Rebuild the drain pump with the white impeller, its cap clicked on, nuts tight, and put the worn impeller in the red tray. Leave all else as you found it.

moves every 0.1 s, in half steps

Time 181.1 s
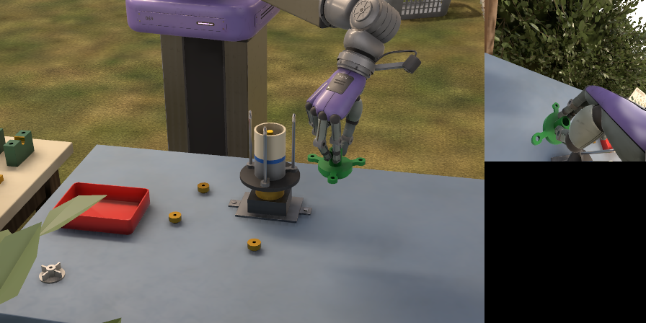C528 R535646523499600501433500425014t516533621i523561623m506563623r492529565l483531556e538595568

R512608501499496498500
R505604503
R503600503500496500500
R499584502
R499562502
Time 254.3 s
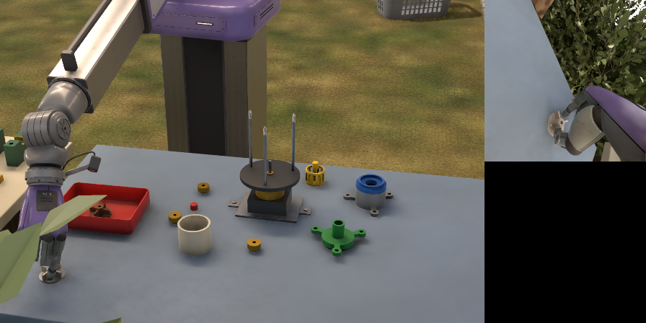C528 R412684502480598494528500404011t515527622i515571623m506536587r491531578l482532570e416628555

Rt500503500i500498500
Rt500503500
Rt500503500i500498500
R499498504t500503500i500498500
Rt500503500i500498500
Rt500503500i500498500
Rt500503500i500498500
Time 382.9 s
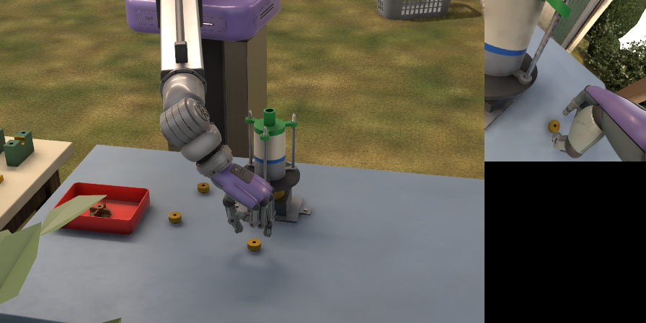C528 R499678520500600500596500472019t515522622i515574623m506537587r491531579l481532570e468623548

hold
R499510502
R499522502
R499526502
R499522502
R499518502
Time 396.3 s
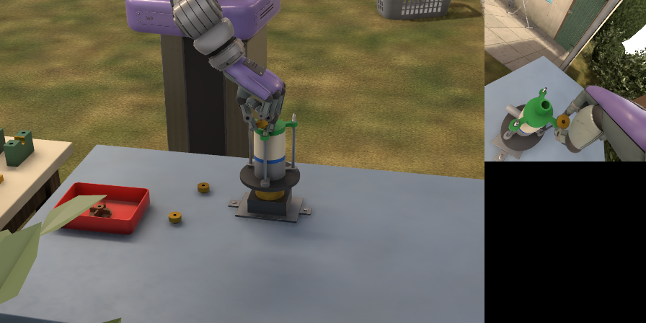C528 R504639543498600503597503477000t516532621i516561622m507532570r492528564l483531556e473589569

R499498504500518500500i502486496
R499496504500534500500t502519493i502485496
R499496504500552500500
R498498506500578500500
R498498506498600501500
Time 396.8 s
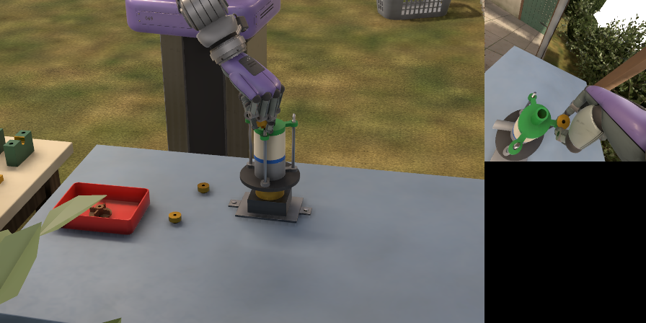C528 R504640544499600505576504435000t515532621i516561622m507532570r492528564l483531556e475589579

R500498506498612501500
R501496504498606501500t502514495i502488497
R502496501494564500500t501505498i501496499r500500499
R502494499491510504500t500499500i500501500r500500501l501500500
R502496501493450502500r499500500l499500500
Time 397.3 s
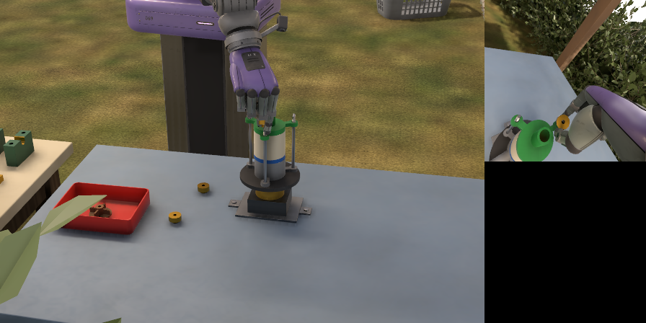C528 R504639544500600501534501406003t515530622i516562622m507532570r493528565l484531556e485589593

R500498500498408501500r500500499l499500500
R498498499500388500500t500500499i499501500r500500499l500500501
R498498499501380498500t500498500i499503501l501500500
R499496502501380498500t500494500i499509501m500500504r500500503l500500502
R498496501501380498500t500493500m500501507r499501506l500501505
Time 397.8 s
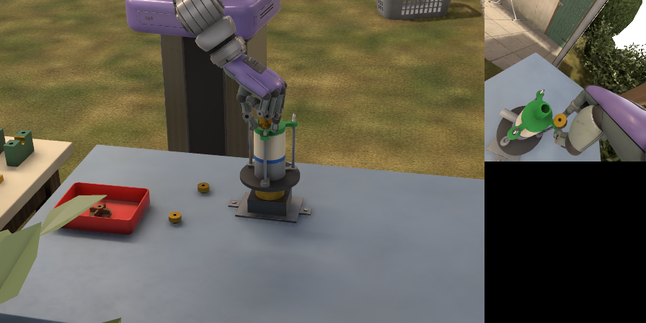C528 R505639544498600500597501477009t515526622i515568623m507532572r492528566l483531557e474589575

R498496501501380498500t500496500i500505500m500500509r499500506l500501510
R498498499502380499500t500503500i500496499m499504513r499503511l500502512
R499498502502380499500t500506500i501493499
R499498502502388499500i500497500
R498496501502422501500t500504500
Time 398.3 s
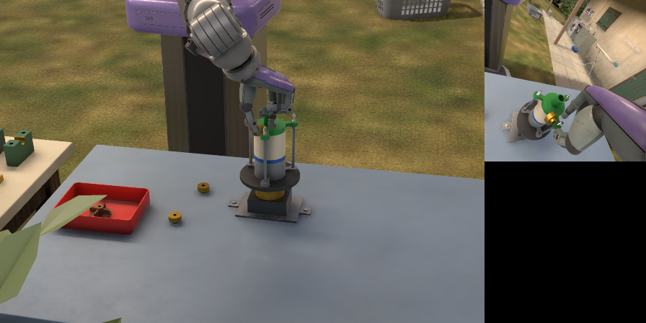C528 R505639544500600499572501569008t515528622i515566623m506536586r491531578l482532570e481589549

R498496501504462501500t500503500i499500500
Rt500503501i500497500l500500501
R499498502502502501500t500501500r500500499
R499498502500510500500t500508497i501491498m500499498r500499497l500499499
R499498502500522500500t500501500i500501500m500500501r500500499l500500501
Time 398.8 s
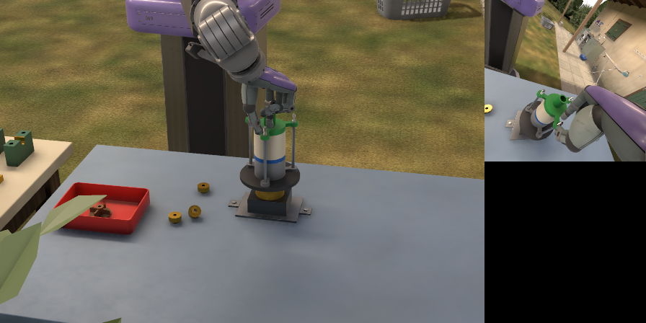C528 R504639544500600500569500572000t515534621i516560622m506536586r491531578l482532569e484589546

R499498504500558500500t500501500i500499500m500500501
R497498503500594500500t501506499i501494499m500500499r500500498l501500500
R497496503498614499500t502515495i503484496m500498496r500499496l501499496
R499496504498620499500t500498501i500504501m500501500r500499500l500500501
R499498504498620499500t499494502i499505501m500501502r500500501l500501502
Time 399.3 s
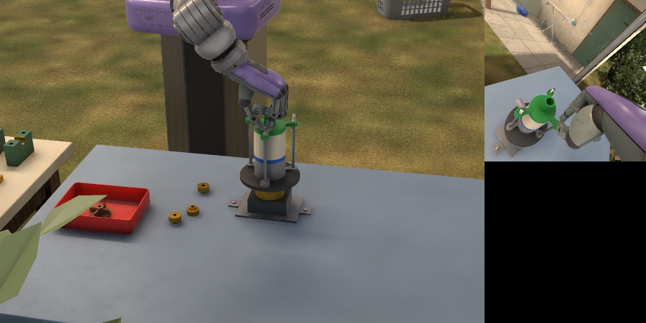C528 R505639544499600501600501505000t516540620i517557621m506535584r491531576l482531568e474589563

R497498503498620499500t499491502i498508501
R499498502498618499500t499495501i499503500
R499496502498618499500t500498500i500501500
R499496504498618501500
R499496504496612501500
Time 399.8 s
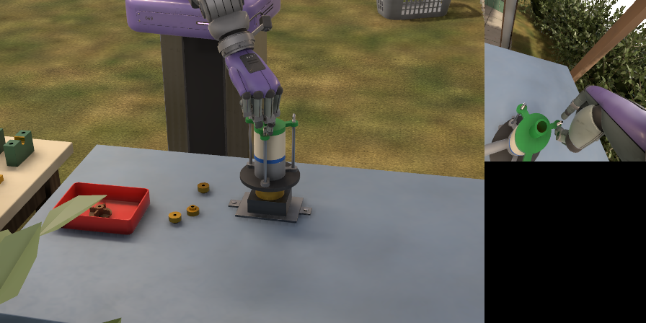C528 R504639544500600502546502411003t515532622i516563622m506536587r491531578l482532570e480589589

R499496502496572501500
R500496500496530501500
hold
hold
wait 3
R497500503
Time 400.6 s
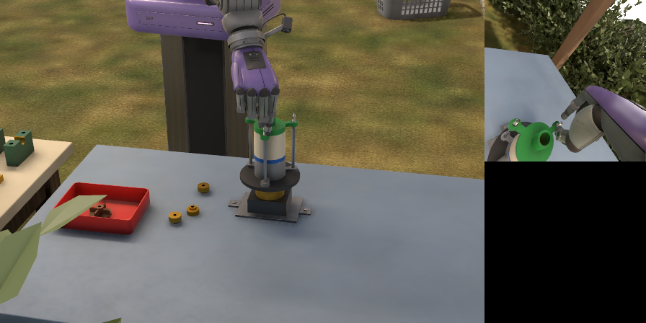C528 R505639544500600500525500403003t515532622i516563622m506536587r491531578l482532570e487589594

hold
hold
hold
R499498502500494500500t500495501i499504501
R499498502500482500500t500492501i499507501
R498500501502444501500t500493500
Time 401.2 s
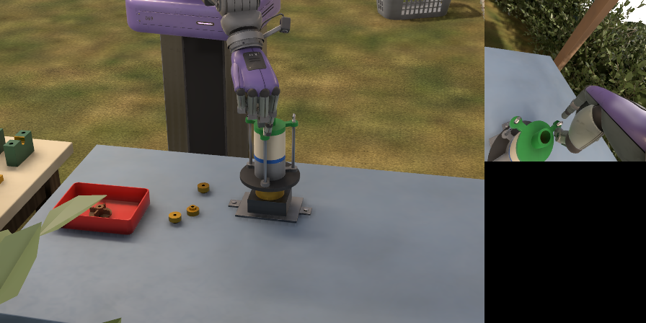C528 R505639544500600500530500405008t515528622i515567623m506536587r491531578l482532570e486589594

R498500501502408501500i500504500
R498498499501386498500
R500496500501382498500
R500496500501380498500
R498496501501380498500
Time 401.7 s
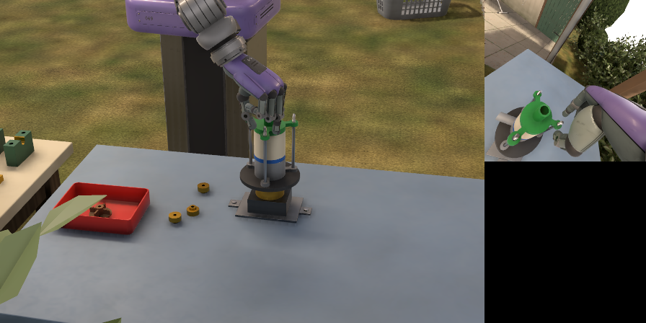C528 R505640544498600500594502467014t515525622i515571623m506536587r491531578l482532570e474589575

R498496501501382496500
R498498501502382499500t500502500i500495499
R499498502502380501500t500505500i500492499
R499498502502388501500i500494499
R499496502502424501500t500504500i500499500
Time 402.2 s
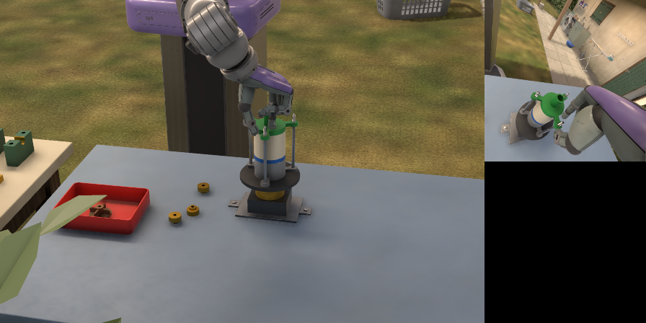C528 R504640544500600499577501564007t515528622i515564622m506536587r491531578l482532570e481589549

R499496502502464501500t500504500i500500501
hold
R498498501502502501500i500499500
R499498502502510501500t500503499i500498500
R499498502500522500500t501510497i501491498m500499497r500499497l501500498
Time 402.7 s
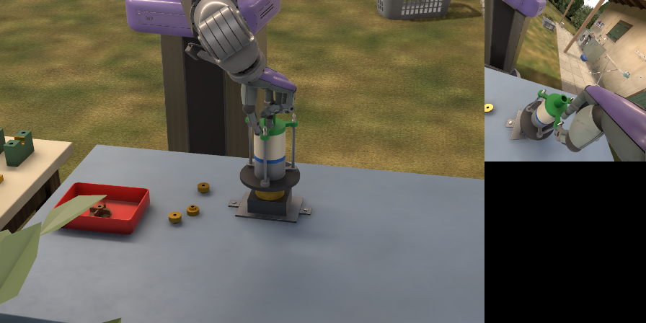C528 R504639544500600500568500573003t515532622i516564622m506536587r491531578l482532570e483589546

R499498502500558500500t500502500i500497500m500499500r500500499l500500501
R497498503500594500500t500498501i500501500m500500501
R497498503500614500500r500500501
R499498504498618499500
R499496504498618499500
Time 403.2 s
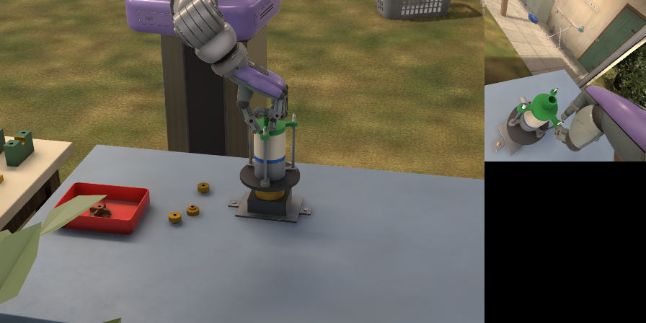C528 R504640544499600501600501505001t515533622i516562622m506536587r491531578l481532571e474589563

R499496504498618499500
R499498504498618499500
R499498504498620501500
R499498502498618501500
R499496502496608501500t500498500i500501500
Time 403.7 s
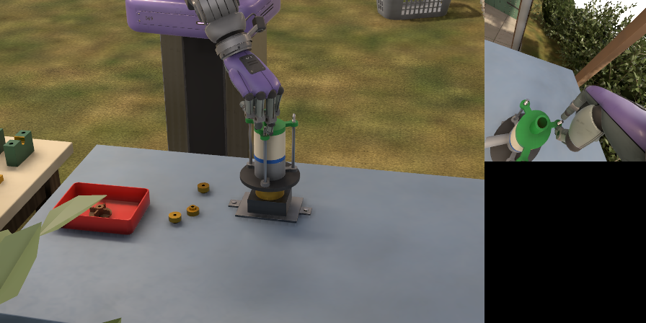C528 R504640544500600502555502416001t515533622i516562622m506536587r491531578l481532571e480589589

R499496502496568501500t500495500i499505500
R499496502496512501500t500492500i499508501
R499498502498452499500
R498498501500408500500
R498498499500386500500
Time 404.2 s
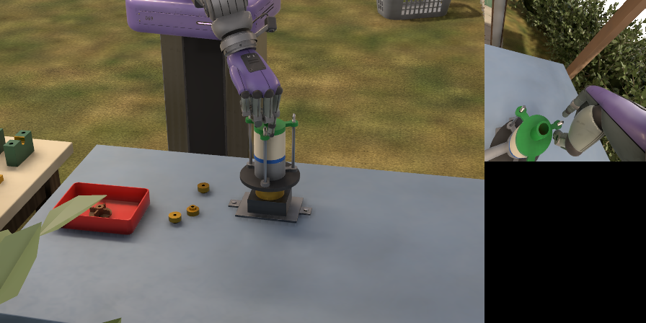C528 R504640544499600501557501418013t515525622i515570623m506536587r491531578l481532571e480589589

R500498500501380498500t500499500
R499498502501380498500
R498496501501382498500
R498496501501382498500
R498496499502380499500t500502500i500495499
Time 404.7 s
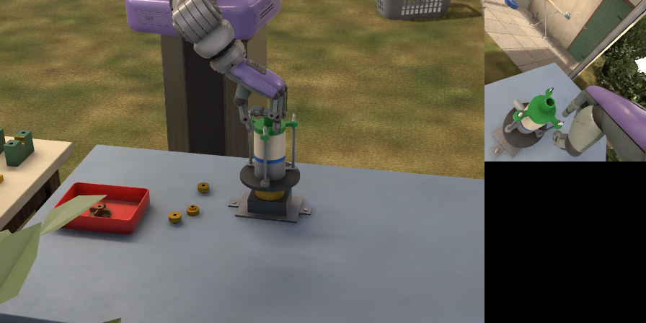C528 R504640544499600499600501507014t515525622i515570623m506536587r491531578l481532571e474589564

R500498500502380501500t500505500i501493499
R499498502502386501500
R499496502502422501500t500504500i500499500
R499496502502462501500t500504500i500501500
R497496503502490501500
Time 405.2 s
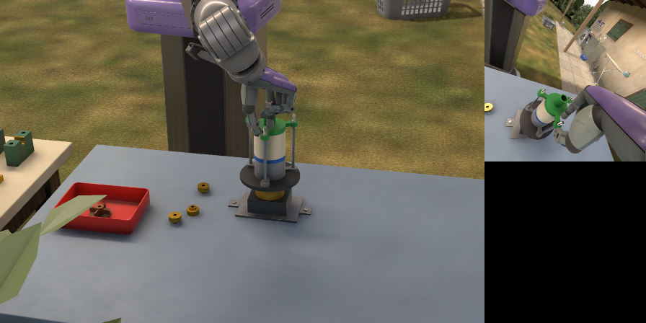C528 R504639544500600499566501575006t515530622i516565622m506536587r491531578l481532571e484589546

R499498504502502501500
R499498502500510500500i500501500
R499498502500522500500
R498498501500558500500i500502500
R497498503500594500500
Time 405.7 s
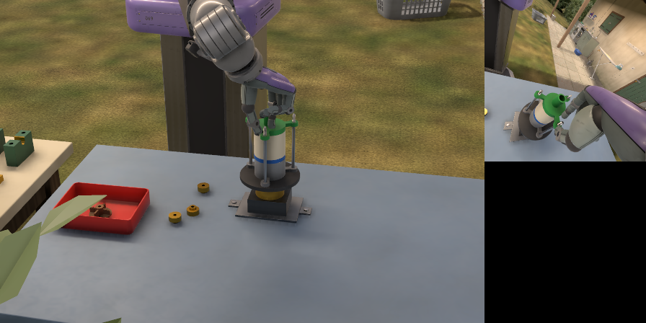C528 R504640543499600500580501561004t515532622i516566622m506536587r491531578l481532571e480589549

R499496504500614500500
R499496504498620499500t500504499m500500499r500500499l501500500
R499498504498620499500t499500500i499505501
R499498504498618499500i499501501
R499498504498620499500
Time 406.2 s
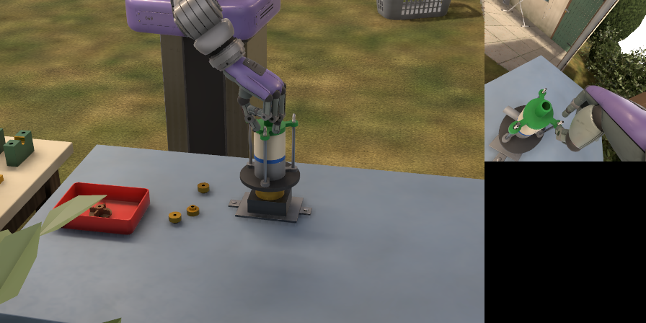C528 R504640544499600502593501464005t515533622i515570623m506536586r491531578l482532570e474589574

R499496504496618501500t500499500i500494499
R499496504496618501500t501503499
R499496502496610501500t502511497i502489498m500499498r500499497l501500498
R500496500496572499500t500500501i500501500m500500501r499500500l500501500
Rt500497501m500500501r500500501
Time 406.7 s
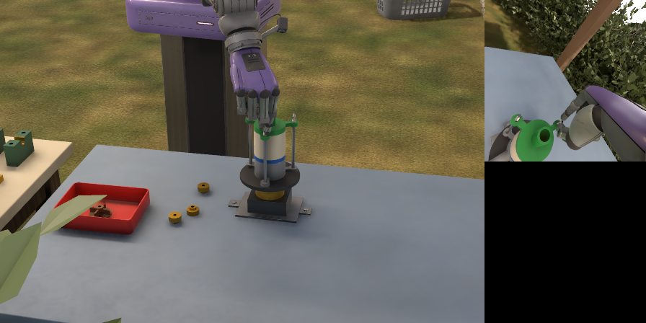C528 R504639544501600501528501404000t516538620i516560622m506536585r491531577l482532569e486589593

Ri499504501r500500501
R498498501499500502500i500502500
hold
R499498502i500499500
R499498502500496500500t500493500i499504500
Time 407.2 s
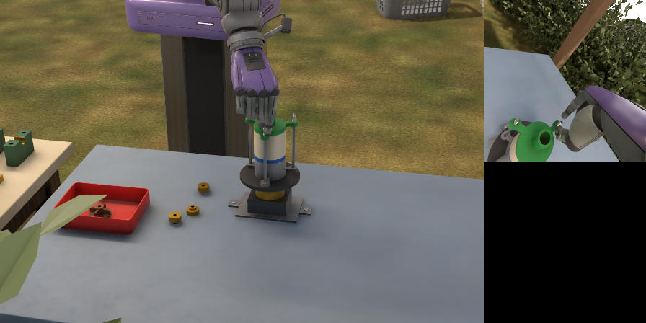C528 R504639544500600500525500403003t515533622i516565622m506536587r491531578l482533570e487589594

R499498502500492500500t500491500i499506500
R497498503500466500500
R497500503500426500500
R498498501500394500500t500499500
R498498499501382498500
